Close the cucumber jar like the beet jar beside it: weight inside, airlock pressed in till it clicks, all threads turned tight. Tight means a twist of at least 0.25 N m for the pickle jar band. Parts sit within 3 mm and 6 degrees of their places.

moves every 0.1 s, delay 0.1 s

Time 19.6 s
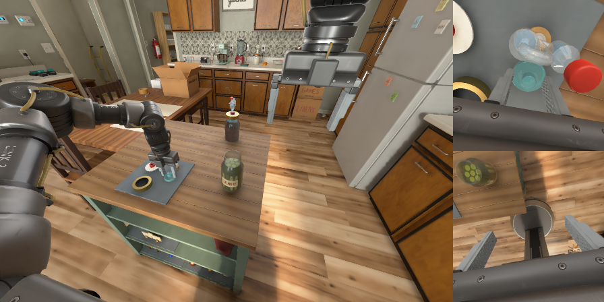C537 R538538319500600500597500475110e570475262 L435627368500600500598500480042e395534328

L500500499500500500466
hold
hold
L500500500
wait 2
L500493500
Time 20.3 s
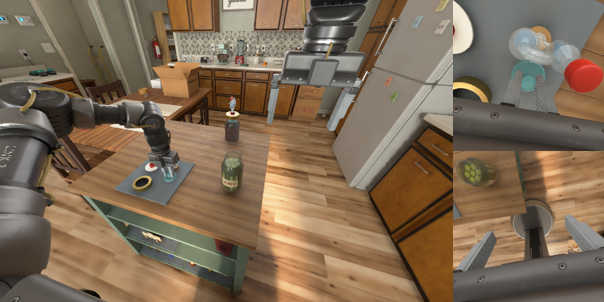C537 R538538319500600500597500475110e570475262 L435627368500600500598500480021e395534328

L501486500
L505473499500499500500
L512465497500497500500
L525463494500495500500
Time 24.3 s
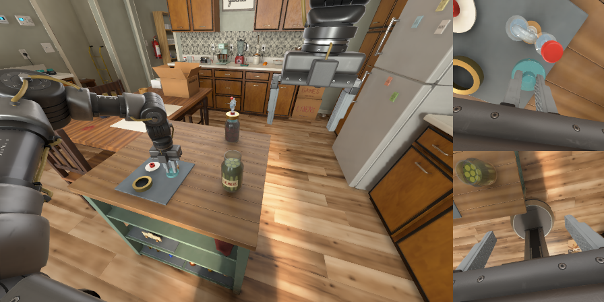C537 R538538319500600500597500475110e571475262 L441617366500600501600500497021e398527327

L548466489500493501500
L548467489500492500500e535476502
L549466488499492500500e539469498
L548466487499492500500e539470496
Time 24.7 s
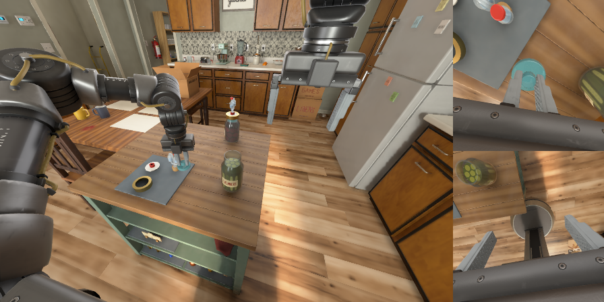C537 R538538319500600500597500475110e570475262 L458603362500600501600500506021e409518328

L548466488500492500500e540473495
L549467488500493500500e541472491
L547468489500493500500e541474489
L543470489500493500500e537479490
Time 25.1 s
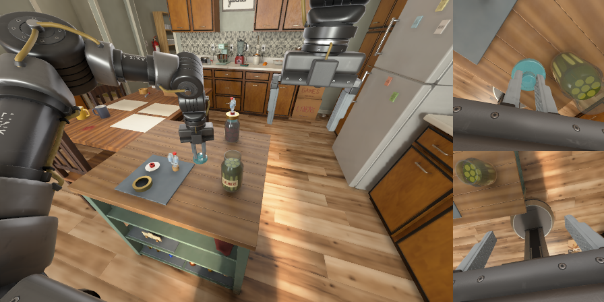C537 R538538319500600500597500475110e570475263 L477590358499600500599500517021e425506326

L534476492500494500500
L522484495
L510493498500499499500
L503497499
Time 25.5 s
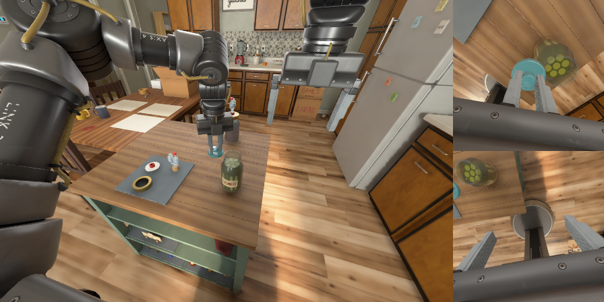C537 R538538319500600500597500475110e570476263 L491580354499600500597501525021e438500323

hold
hold
hold
L506501502
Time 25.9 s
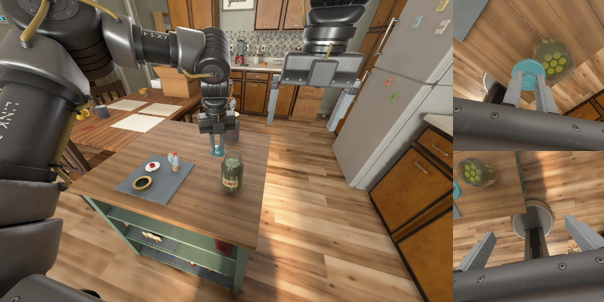C537 R538538319500600500597500475110e571476263 L492580354500600500597500525021e438500322

L513501506
L523502510
L530502512
L529508511
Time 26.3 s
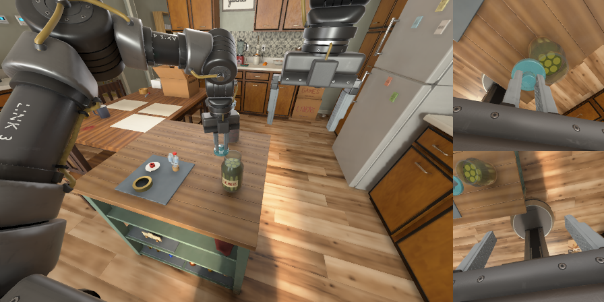C537 R538538319500600500597500475110e571476263 L497580356500600500597500525021e444501323

L522513508500500500500
L511518504
L503520502
L499520500
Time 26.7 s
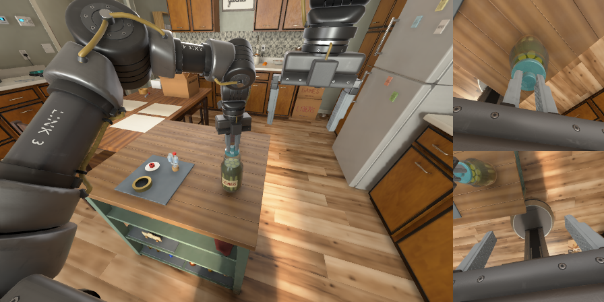C537 R538538319500600500597500475110e570476263 L505585359500600500597501525021e453505324

L499519499
L501517499
L501515499
L500511500
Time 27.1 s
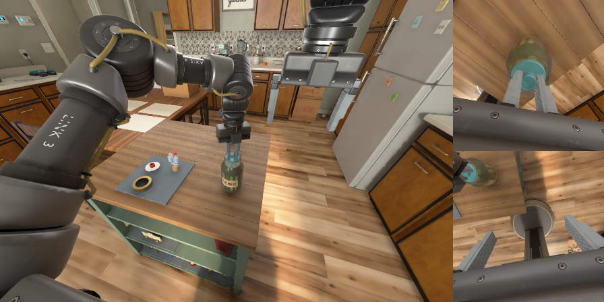C537 R538538319500600500597500475110e570476263 L505593359500600500597500525021e453510327

L499509500
hold
L500502500
hold
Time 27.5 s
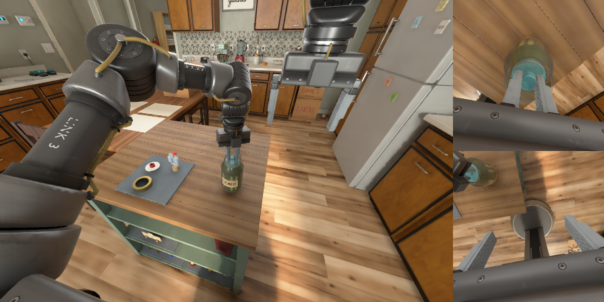C537 R538538319500600500597500475110e571476263 L506596359500600500597500525021e453512329

hold
L500501500500500500510
L500500500500500500508
hold
hold
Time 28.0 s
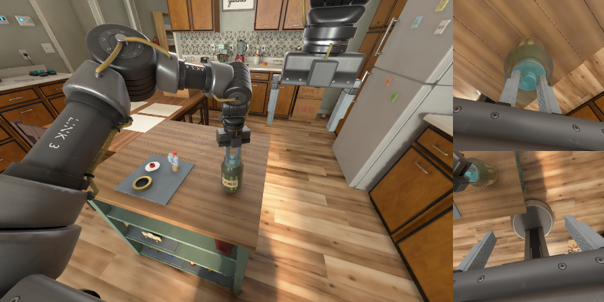C537 R538538319500600500597500475110e570476263 L505596359500600500597500525031e453512329

hold
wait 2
L500492500
L499483500
L495470501500498500500
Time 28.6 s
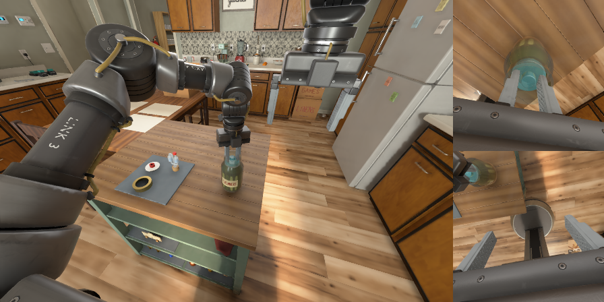C537 R538538319500600500597500475110e570476262 L505595359500600500597500525029e453511328

L487463503500496500519e494477487
L470468508500492500500
L454480512500488500500
L443489515500485500500e458491497
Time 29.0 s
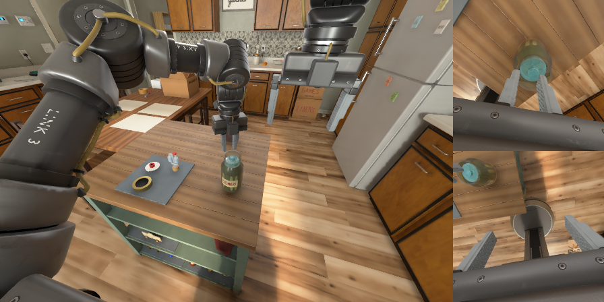C537 R538538319500600500597500475110e570476263 L500583361500600500596500530031e449504324

L441493516500485500500e460490494
L442497515500485500500e462493494
L443501514500485500500
L444507514500485500500
